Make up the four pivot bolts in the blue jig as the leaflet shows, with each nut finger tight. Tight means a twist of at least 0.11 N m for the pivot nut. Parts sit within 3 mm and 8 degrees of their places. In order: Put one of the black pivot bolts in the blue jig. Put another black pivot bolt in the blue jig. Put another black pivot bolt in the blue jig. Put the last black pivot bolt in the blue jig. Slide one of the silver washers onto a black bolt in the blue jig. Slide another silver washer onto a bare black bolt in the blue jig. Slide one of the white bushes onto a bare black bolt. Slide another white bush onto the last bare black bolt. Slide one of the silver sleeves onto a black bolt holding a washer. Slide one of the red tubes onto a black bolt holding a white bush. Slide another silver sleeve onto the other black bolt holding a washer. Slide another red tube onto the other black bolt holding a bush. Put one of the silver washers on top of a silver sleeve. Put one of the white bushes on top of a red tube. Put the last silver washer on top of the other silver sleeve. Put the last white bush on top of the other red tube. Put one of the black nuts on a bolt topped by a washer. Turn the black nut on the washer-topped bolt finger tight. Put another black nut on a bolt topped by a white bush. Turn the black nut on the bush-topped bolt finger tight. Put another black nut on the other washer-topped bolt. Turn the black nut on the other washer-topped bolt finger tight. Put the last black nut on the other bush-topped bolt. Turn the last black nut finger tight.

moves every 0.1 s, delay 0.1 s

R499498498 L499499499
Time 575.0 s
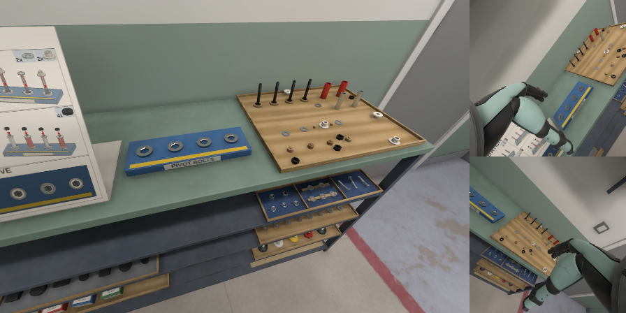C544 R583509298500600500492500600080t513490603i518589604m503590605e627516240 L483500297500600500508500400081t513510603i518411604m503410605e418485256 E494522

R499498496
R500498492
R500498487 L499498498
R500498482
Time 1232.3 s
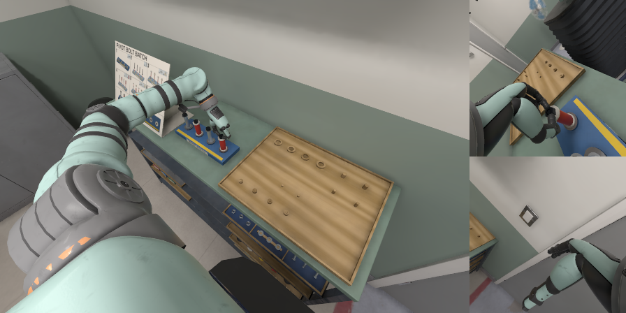C551 R627519247500600500565500576080t513490603i518589604m503590605e611518169 L483623378500600501426500568006t515475590i515449592m506463553e422571340 E540547

hold
Lt500494497m500499500
Lt500497499i501503499
Lt500501500i500501500m500501500
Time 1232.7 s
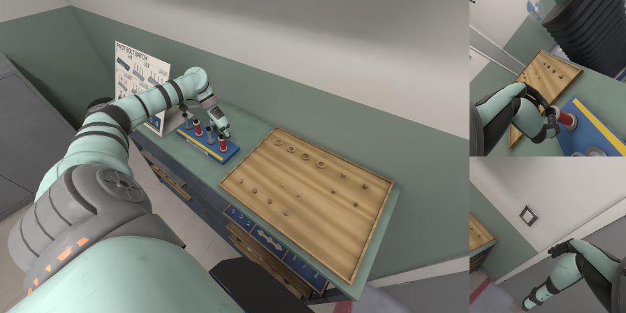C551 R627519247500600500565500576080t513490603i518589604m503590605e611518169 L483623378500600501427499568006t515475590i515449592m505462553e423571340 E540547

Li500499500m500501500
Lt500502500i500498500
Lt500503500i500497499
Lt500504500i500496500
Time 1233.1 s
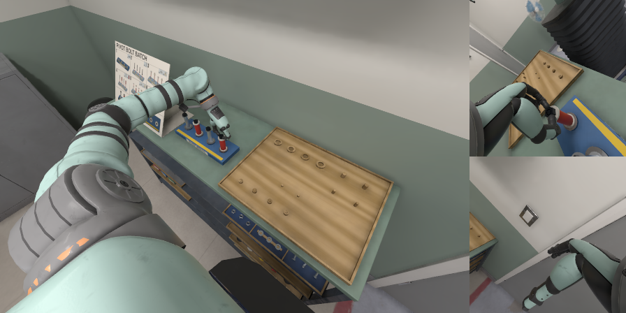C551 R627519247500600500565500576080t513490603i518589604m503590605e611518169 L483623378500600501427499568009t515477591i515447592m506463553e423571340 E540547

Li499497500
Lt499500500i499497500m500500503
L500498499500485500500m500500505
L499498499500463500500m500501506
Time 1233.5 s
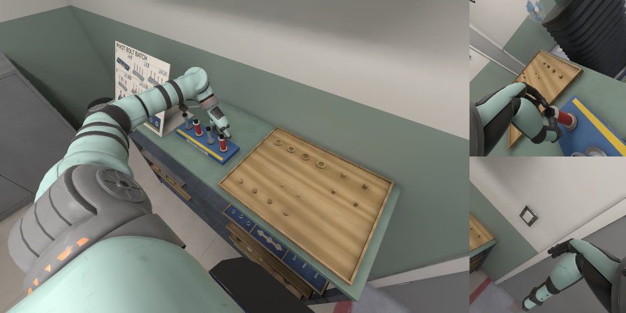C551 R627519247500600500565500576080t513490603i518589604m503590605e611518169 L483623378499600500420499561013t514479591i514444592m506463555e421570339 E540547

L498498499500450500500m500500505
L498498500500446499500m500500504
L499498500501448499500m500499503
L499499500501451500500
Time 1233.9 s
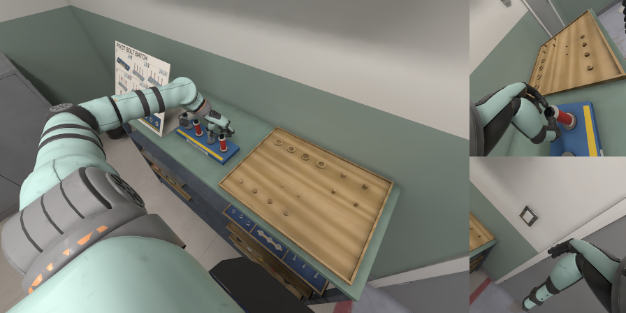C551 R627519247500600500565500576080t513490603i518589604m503590605e611518169 L483624379498600500401498486012t514478591i514443592m506464561e408561332 E540547

L500499500501454499500
L501498498500458499500e497486498
L500497497500459499500e496509496
L499498499501455499500
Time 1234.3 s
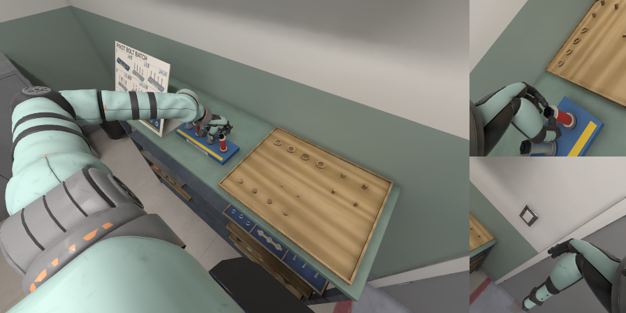C551 R627519247500600500565500576080t513490603i518589604m503590605e611518169 L483624378499600498431498428013t514478591i514443591m506463562e405555330 E540547

L498498500502449500500
L499496501502461500500
L500497501502483500500
hold
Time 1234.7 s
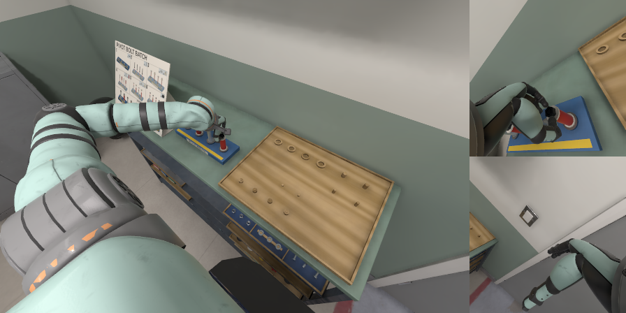C551 R627518247500600500565500576080t513490603i518589604m503590605e611518169 L483623379501600499478500403013t514478591i514443591m506463562e407564331 E540547

hold
hold
L500498499500500500500t501495500i501505500
L500498499
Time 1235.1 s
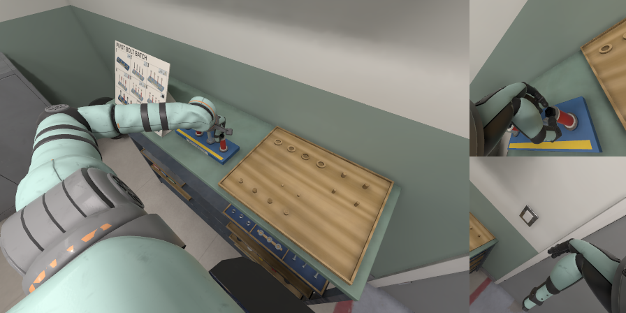C551 R627518247500600500565500576080t513490603i518589604m503590605e611518169 L483623379500600500478500402012t514478591i514444592m506463562e408564331 E540547

Li501505500
Li500505500
Lt500501499i500501499
Lt500498498i501503498m500500499
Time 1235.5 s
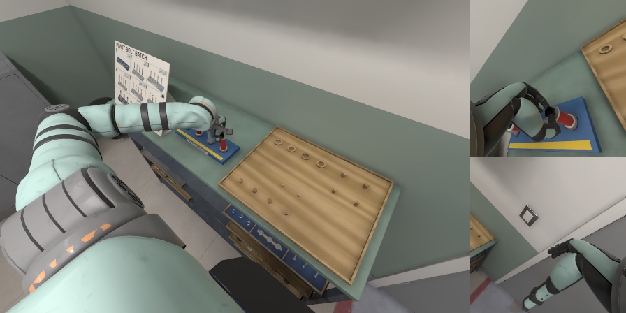C551 R627518247500600500565500576080t513490603i518589604m503590605e611518169 L483623378500600500478500402007t515475591i515448592m506463562e408564331 E540547

Lt500495497i501505497m500500497
hold
L500499499500514500500t501494498i501507498m500500497
L500500498499537500500t501493498m500500497
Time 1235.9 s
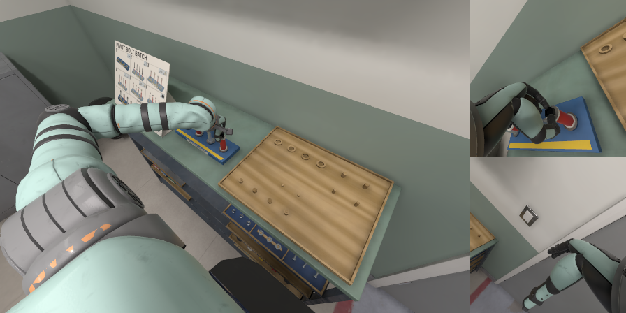C551 R627518247500600500565500576080t513490603i518589604m503590605e611518169 L483623378500600499469499405006t515475590i515449591m506463559e407562331 E540547

L500499498499548500500
L499499499500547499500m500500497
L499499501500544499500
L500499502501544500500e502516501
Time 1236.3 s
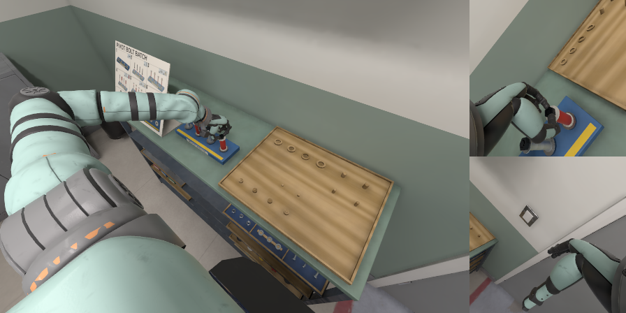C551 R627518247500600500565500576080t513490603i518589604m503590605e611518170 L483623378499600499415498448006t515474590i515449592m506463556e405553331 E540547

L500499501501545499500m500500498
L500499498499548499500
L501499498499552499500
L501499498499554499500
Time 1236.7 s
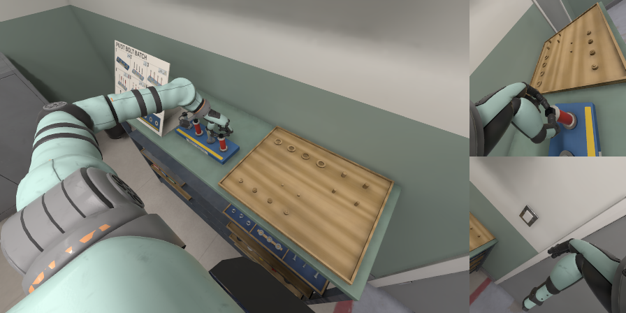C551 R627518247500600500565500576080t513490603i518589604m503590605e611518170 L483623378499600500402499519006t515474590i515449592m506463554e411566334 E540547

L501499498500554500500
L501498498500539500500
L500498499500516501500
hold
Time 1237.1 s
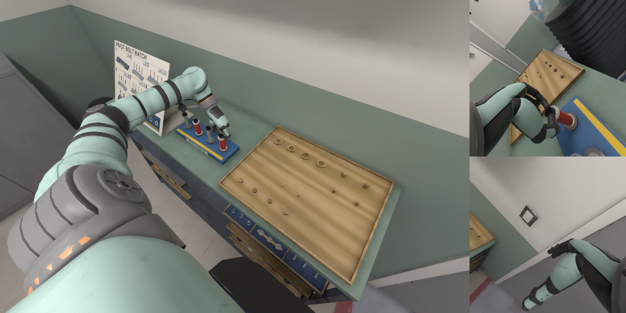C551 R627518247500600500565500576080t513490603i518589604m503590605e611518169 L483623378500600500426500568006t515474590i515449592m506463554e422571339 E540547

hold
Lt500494497m500499499
L500499499t500497499i500503499
Lt500501500i500501500m500501500
